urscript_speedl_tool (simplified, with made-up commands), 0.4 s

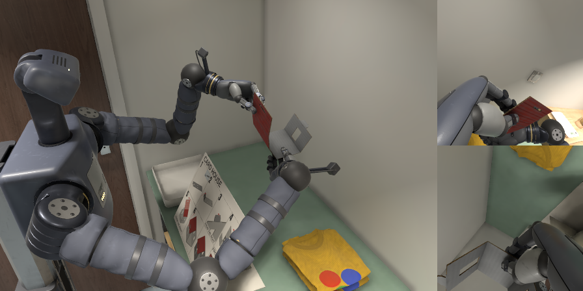R 155 608 937, -7 -17 98, 4 98 18, 0, tips 15 40 123, 21 52 126, 5 50 125, -13 47 121, -27 49 110. L 72 453 922, 38 39 -84, -92 6 -38, 0, tips 15 -42 124, 23 -52 125, 7 -52 124, -10 -43 56, -22 -42 51. Camera 993, -3 52 85, 100 6 0

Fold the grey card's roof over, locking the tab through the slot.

right: speedl(in_tool([0.019, 0.002, 0.009, -0.04, 0.00, -0.52]), a=5)
right: rq_move(255)
right: set_thumb([0.000, 0.000, 0.000])
right: set_index([0.000, 0.000, 0.000])
right: set_middle([0.000, 0.000, 0.000])
right: set_ring([0.000, 0.000, 0.000])
right: set_little([0.000, 0.000, 0.000])
left: speedl(in_tool([-0.021, -0.089, -0.024, -0.01, 0.19, -0.69]), a=5)
left: rq_move(255)
left: set_thumb([0.000, 0.000, 0.000])
left: set_index([0.000, 0.000, 0.000])
left: set_middle([0.000, 0.000, 0.000])
left: set_ring([0.000, 0.000, 0.000])
left: set_little([0.000, 0.000, 0.000])
